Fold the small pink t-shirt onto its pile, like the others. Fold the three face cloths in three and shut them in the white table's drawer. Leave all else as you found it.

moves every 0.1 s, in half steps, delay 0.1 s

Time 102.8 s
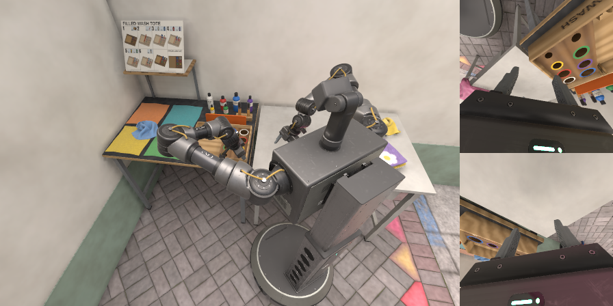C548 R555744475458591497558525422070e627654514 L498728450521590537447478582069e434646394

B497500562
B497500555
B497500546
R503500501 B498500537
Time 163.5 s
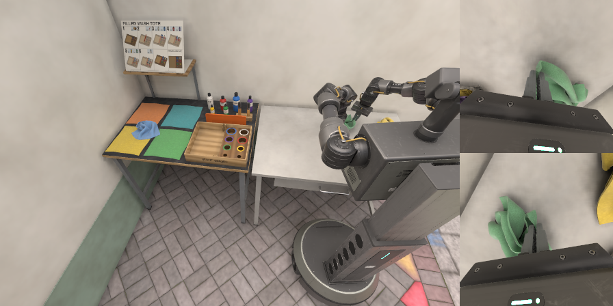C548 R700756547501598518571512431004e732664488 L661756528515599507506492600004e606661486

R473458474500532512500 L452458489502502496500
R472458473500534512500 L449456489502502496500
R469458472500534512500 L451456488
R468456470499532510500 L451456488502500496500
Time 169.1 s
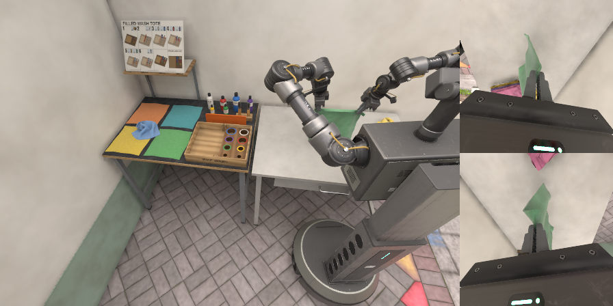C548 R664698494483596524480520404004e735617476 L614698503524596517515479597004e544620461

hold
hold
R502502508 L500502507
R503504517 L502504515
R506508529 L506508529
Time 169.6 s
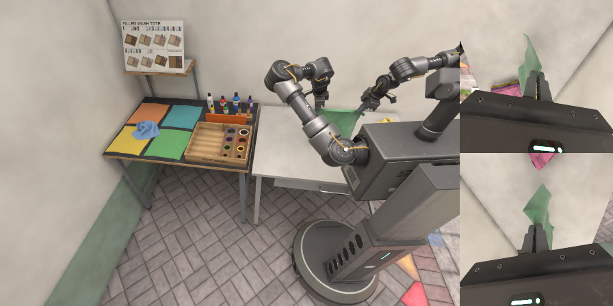C548 R664698495483596524480520404004e735618476 L614698504524596517515479597004e545621462

R507512540 L507512540
R508514549 L510514548
R507516551 L511516549
R506518550 L510516548
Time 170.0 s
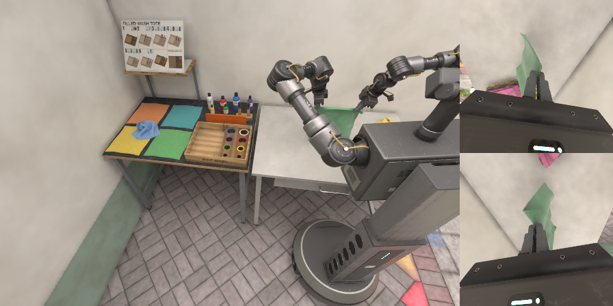C548 R665701503483596523480520404004e736621478 L615701512524596517515479597004e550623466

R505520544501500502500 L509518542
R502520534 L507520531
R502522522 L503522521e513508511
R501524509 L502524508
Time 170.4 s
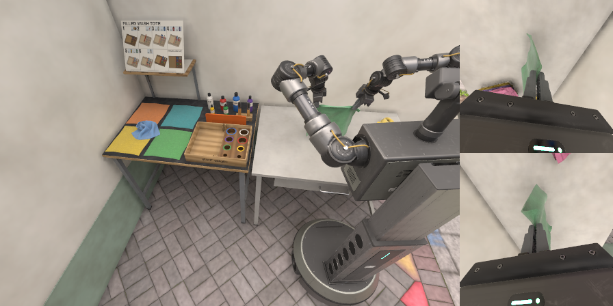C548 R666705511483596523480520404004e736626480 L617705520524596517515479597004e554626470

R500528496500500500500 L500526496
R495534484e497516507 L498534485500500500500
R494540478498500501500e495518508 L496540477498500501500
R495544473496500500500 L495546473
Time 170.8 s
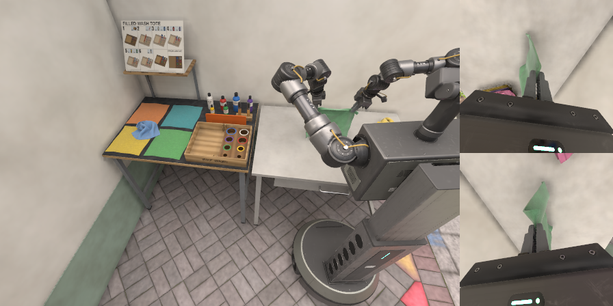C548 R666711510482596523480520404004e735629481 L617711519523596517515479597004e553629471

R497546472 L497546472497502499500
R495548468497500502500 L495548468496502500500
R495546468497500502500 L495544468
R494542466496502500500 L493544465498500501500
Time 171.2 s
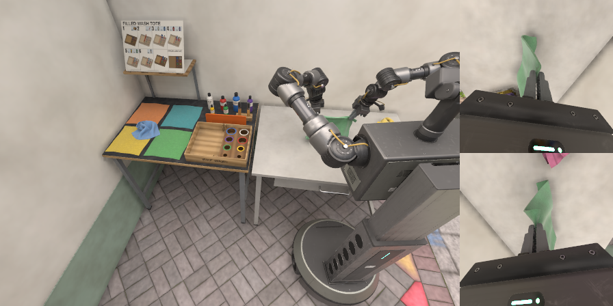C548 R665721504482596521481517403004e735636484 L616721513523596514516482597004e550635472

R494542462 L494542462496500500500
R491542458496500500500 L491542458
R492544456496498500500 L492542456497502502500e490516499
R492544451495500499500 L492544451495502503500
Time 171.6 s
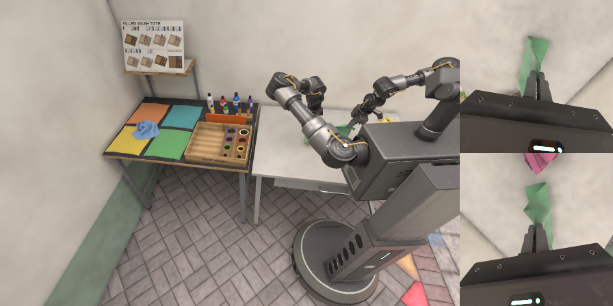C548 R663730496482597518480515403004e732642486 L614730505523597513516484597004e547640471

R493542449495500499500e475520505 L493542449495502503500
R490542445493500500500 L490544445495500503500
R488540444493500500500 L490542445495500503500
R490540445495500499500 L490538445492502502500
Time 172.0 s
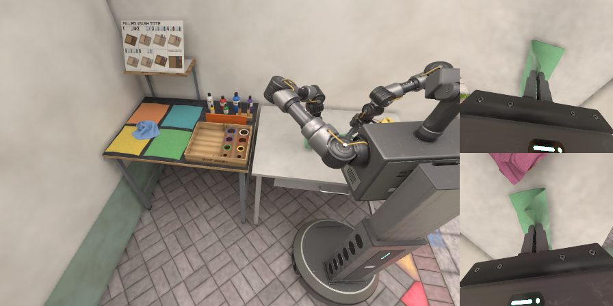C548 R661739485483597514481511402004e727647487 L613739494521597509516487598004e545645472

R490538445495500499500 L490536445492502502500
R491532450493500500500 L490534448495500503500
R491530450493500500500 L490532448495500503500
R492530447495500499500 L490528448495502503500e504516502
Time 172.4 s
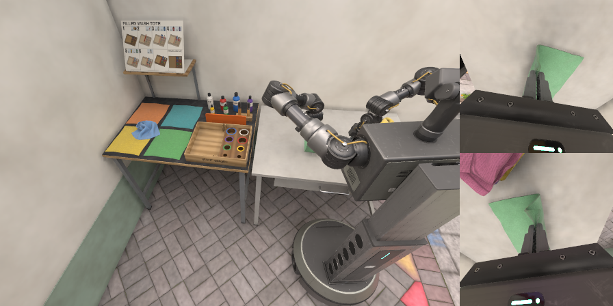C548 R659747474483598510481507402003e721654488 L611747483519598505517491598004e544650472

R490528445493500497500 L492526447493502504500e505514504
R490526445493498497500 L490526445494500506500e506518506
R490526441492498498500 L490528441494500506500e504520507
R490526441492500498500 L490526441494502506500e507522508
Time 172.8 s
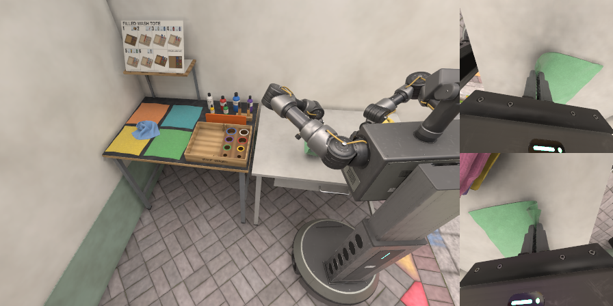C548 R657753463485599506482504402003e714659488 L608753472516599502517496598004e545654473

R488526442491500496500 L490526441493502504500e509524507
R489524443492500495500 L489524443493500504500e511522507
R490520448493500497500 L491520450494500506500
R493518453495500499500 L491518454
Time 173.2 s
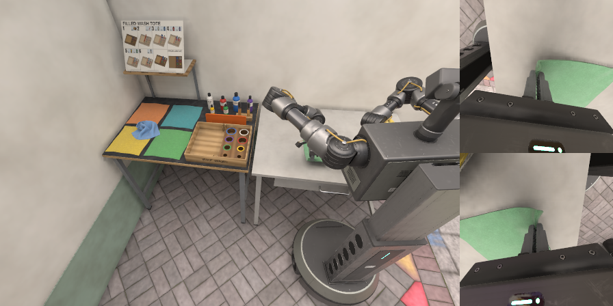C548 R655758451488599501482499402003e704664486 L606758460513599498518500598004e547658474

R495514461495500499500 L495514461496500505500
R495510473 L495510473
R497506483497500499500 L497506483497500502500
L499504491
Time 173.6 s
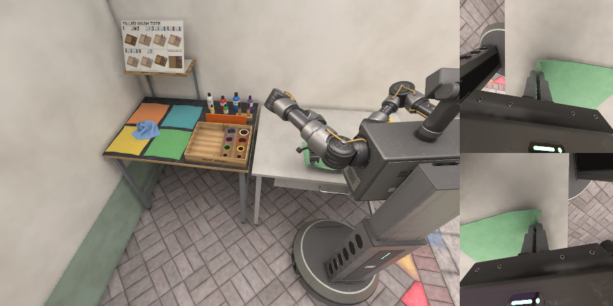C548 R654761444489599499482497402003e700668485 L605761453510599496518503598004e548662475

L500500496
hold
hold
R499500498
hold
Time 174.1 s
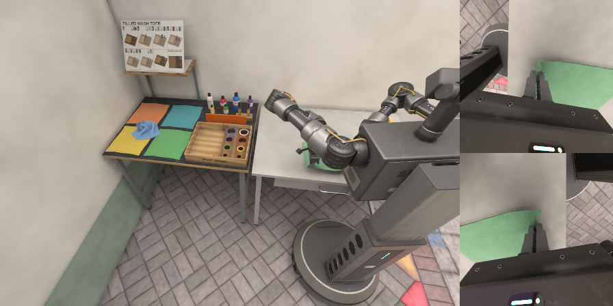C548 R654761443489599498482496402003e700668485 L605761452510599495518503598004e549662475

R501496502 L501498502
R501490506 L500494504
R502482511498498501500 L501488506497500499500
R501478513 L502484508
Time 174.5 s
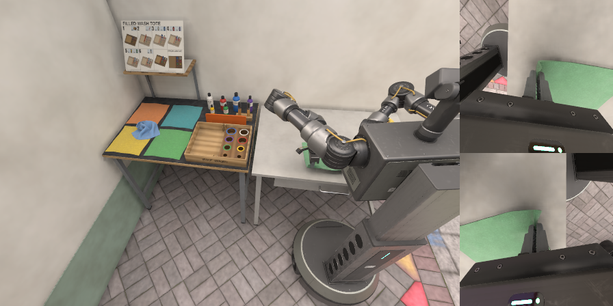C548 R654759444489599498482496402003e701666485 L605760453510599495518503598004e548660475

R501476518497498502500 L502482511497500499500
R502476520 L502482515497498499500
R503480521497500502500 L502486515495498499500
R503486524495500503500e531482505 L502490515
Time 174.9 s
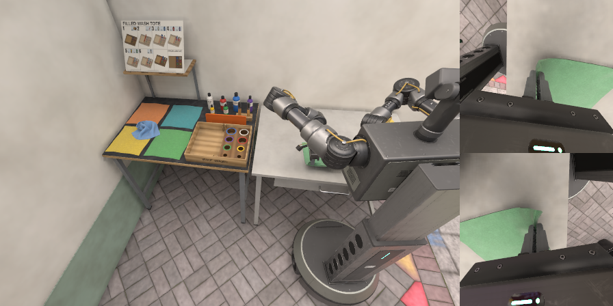C548 R654755448488599497483495402003e706662487 L606756455511599493517505598004e547657474

R504494526492498502500e533488504 L501496518493500500500
R503498528492496502500e538500505 L502498520491498501500
R505500532490496503500 L503500524488498500500
R505502536489498504500 L505500527488498500500
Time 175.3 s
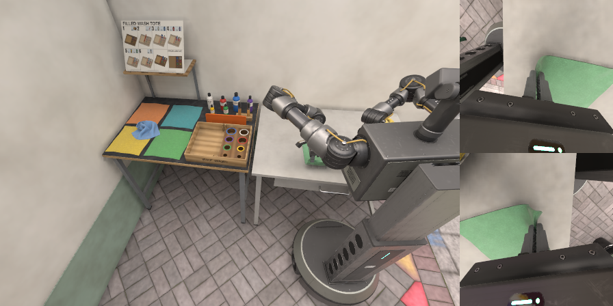C548 R655753453486599492485490402003e714661488 L606755459511599488516510598004e546656474

R505502536487498505500 L503502528487498501500
R505502536487496505500 L503502528485498502500
R504502535486496504500 L504502526485498502500
R503504533488498503500 L503502524488498503500e518494510
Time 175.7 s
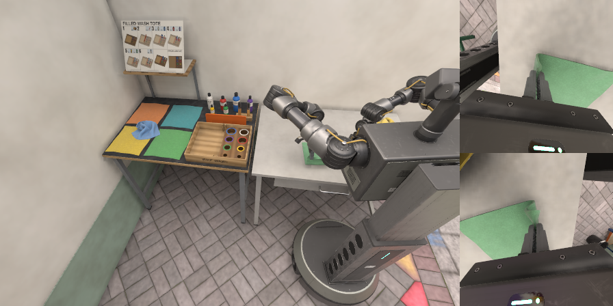C548 R656754461483597483488481403003e723663488 L607756465511597478515520597004e548656475

R504508530488498503500 L503506524488498503500
R505514527488498503500 L503510524488500503500
R505520527488498503500 L503516521488500503500
R505526527488498503500 L502520522488500503500
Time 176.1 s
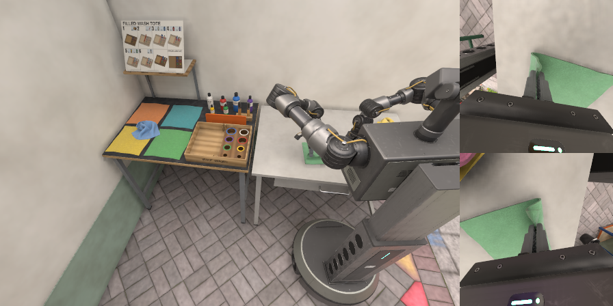C548 R657756467482595474490472405003e726666488 L607757470509595470514529595004e552656477

R503528524489498502500 L503522521489500502500
R502528520492498502500 L501522518489498502500
R502522515494498501500 L500518512492498502500
R502514511 L501512509496500500500
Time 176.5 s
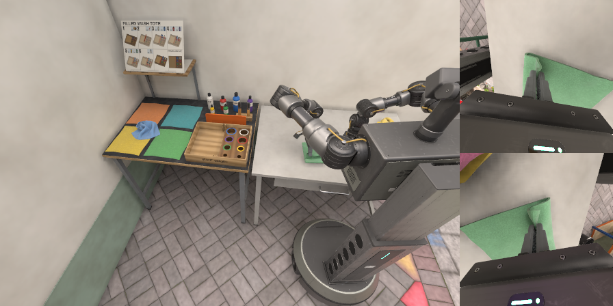C548 R657762472481592467492465407003e726670488 L608762474508592462513536592004e557660479

R500508504497500502500
R500502500498500501500
hold
L500500500498500501500
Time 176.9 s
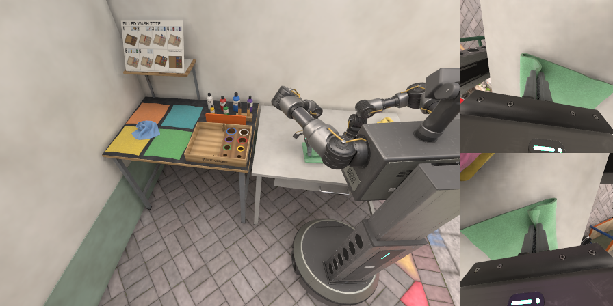C548 R657763473481592465492463407003e726671488 L608763475508592462513537592004e558661480

L500500500
hold
R500500500500500500510 L500498500500500500510
R500500500502500499504 L500498500504500500504
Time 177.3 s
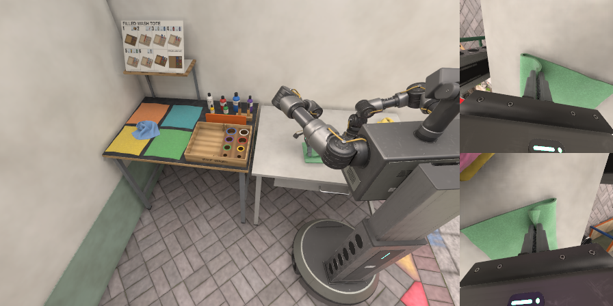C548 R657763473481592466492464407003e725671488 L608763475508592461513538592004e558661480

R501500502506500499512 L500500504506500499512
R501500502511500498500 L502500508511500498500
R500498504513500499522 L502500511513498499520
R501498506515502498500 L502500511515498498500
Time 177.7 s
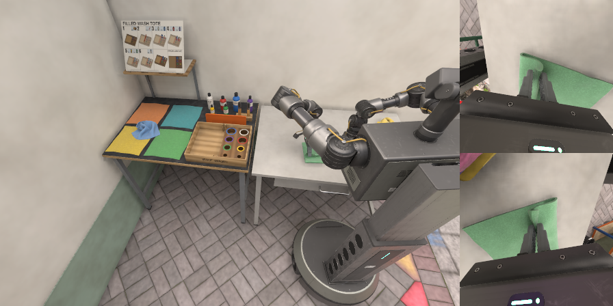C548 R658763474482594471492469405016e725670488 L608763476509594467513532594023e556660479

R502498508517502497517 L502500511517498497512
R502498511517500497500e489480502 L500498512517500497500
R501498513517500497506e491480501 L500498512517500497506
R501498513515502498500 L501498513517498497500
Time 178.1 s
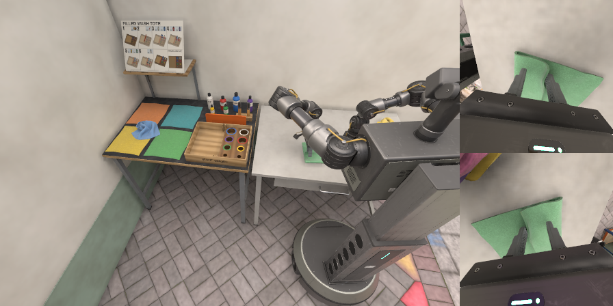C548 R658763476483597482490480402046e724667488 L608763479511597478513521597046e553659478

R501498513515502498500 L501496513515498498500
R503496517513500499500 L503494517513498499500
R505496516511500498500 L503494517511500498500e499492498
R506494518510500497500 L501494518511500498500e499490498
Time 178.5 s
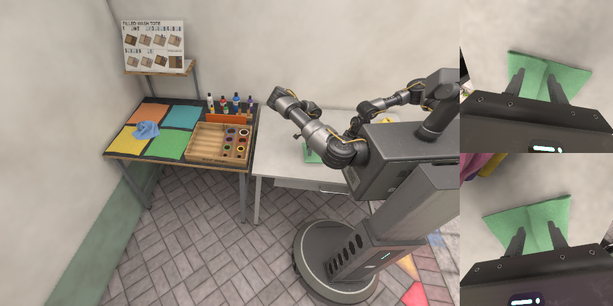C548 R658762479484598492489490401046e723665488 L608762482512599488512511599046e551658477

R505492516510500497500 L500494519511500498500
R504494514507502500500 L499494514
R503496510504502500500 L500496512504500500500
R501498506
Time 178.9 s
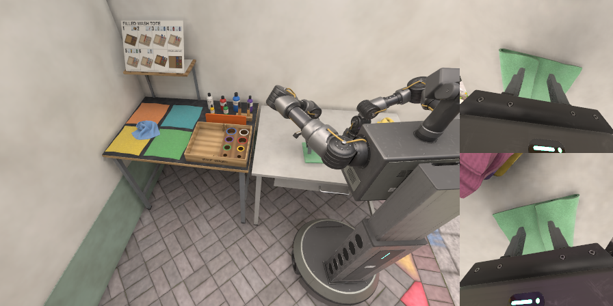C548 R659761482485599498488496401046e723664488 L608761485513599494512505599046e551657476

L501498502
hold
hold
R503498505 L500500507
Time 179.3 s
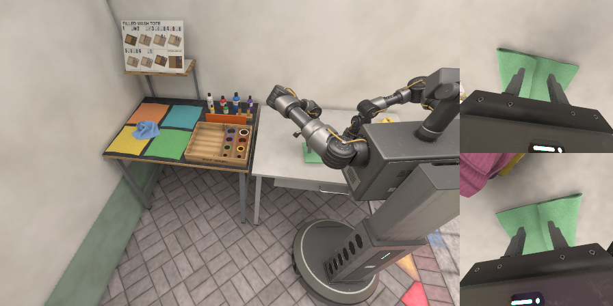C548 R659761483486599498488497401046e723663488 L609761486513599495512504599046e551657476

R505500513500500500497 L500500516500500500497
R510500524 L503502528498500501500
R511502531497500499500 L504502537
R513502537 L504502546498500501500
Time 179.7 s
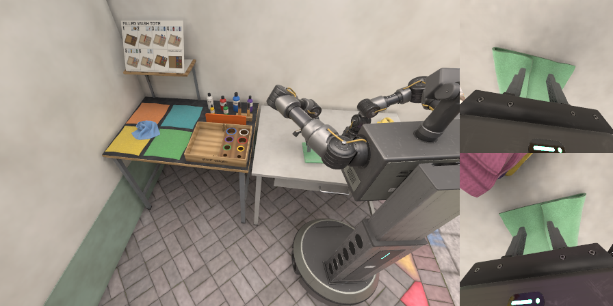C548 R661761486486599498488497401043e725663488 L609761490513599494512505599043e553657477

R513502541497500499497 L504502549498500501496
R513502541 L504502549498500501500
R513502537497500499500 L503502545498500501500
R509504527 L504504535499500503500e528496511
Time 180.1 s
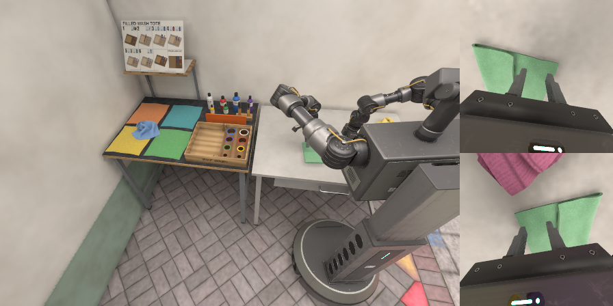C548 R663761495487599496488495401040e726663488 L609761500512599492512506599039e558658479

R506504518 L503504521
R502508508 L502506511498502501500
R501510502497500499500 L498510504
R500516500 L500516500
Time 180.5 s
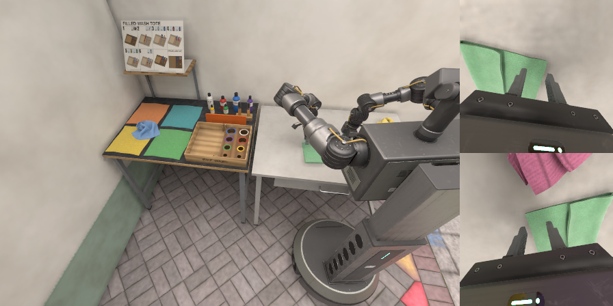C548 R664763498487599495489494401040e726665488 L610763504511599491513508599039e561658481

R500518500 L500520500
R502520499 L500518500
R502518499e496508500 L500516500
R500514500e493504500 L500514500
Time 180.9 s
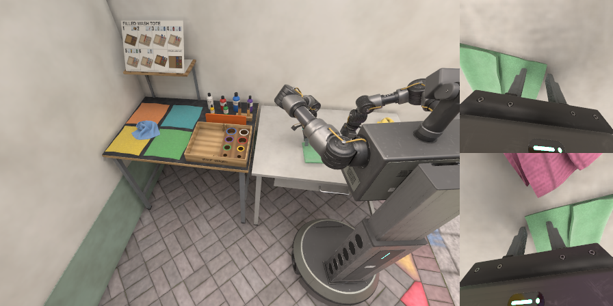C548 R664767498487599494489492401040e725667488 L610766504511599491513508599039e562661481

R498510501 L499512498
R500508500 L500508500
R501510497 L501510497
hold
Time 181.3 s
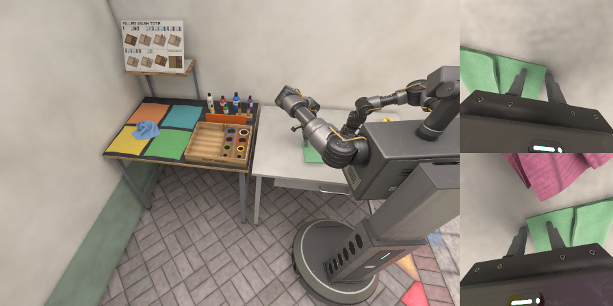C548 R664769498487599494489493401040e724668488 L610769504511599491513508599039e562662481

hold
R500502496500500500493 L501502497498500501493
R499502494500500500486 L499502494498500501490
R499502491 L499502491499500498490
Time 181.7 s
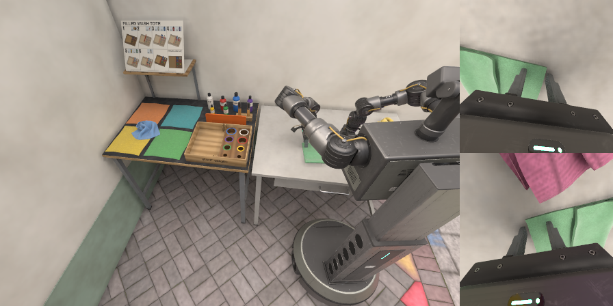C548 R664769497487599495488493401040e724668488 L610769504510599491512508599038e562662481

R499502491498500501490 L498502489499500498490
R499502491500500500494 L498502489500500500490
R499502491500500500490 L499502491500500500490
R500502493 L499502494500500500494
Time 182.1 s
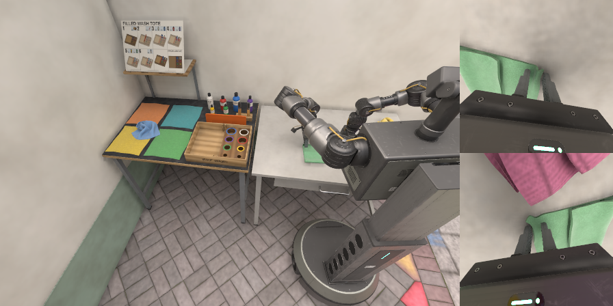C548 R664769496487599494489493401014e725668488 L610769502511599491512508599019e561662481

R500502493500500500495 L499502494500500500490
R499502491 L498502492
R500504493 L498504492500500500497
R500504496
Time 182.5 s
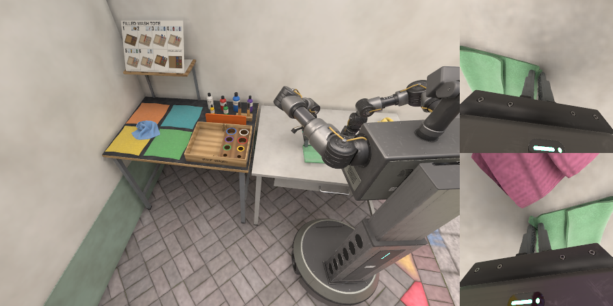C548 R664769494487599494489493401008e725668488 L609769501511599491513508599006e560662481

L498504497498500501503
R501504497500500500495 L499504498498500501495
hold
hold
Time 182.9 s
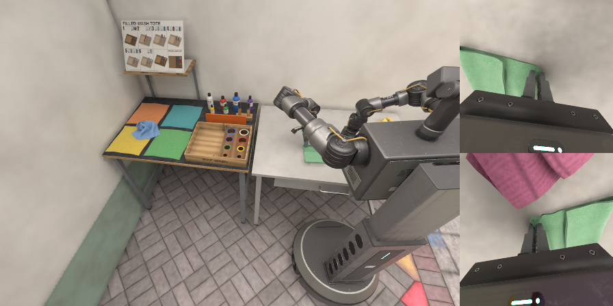C548 R664769494487599495489493401003e725668488 L609769500511599490512508599004e560662481

R500504500
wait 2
R501496497 L499496498
R501488497 L499486498
R501480497 L500478496502500499500
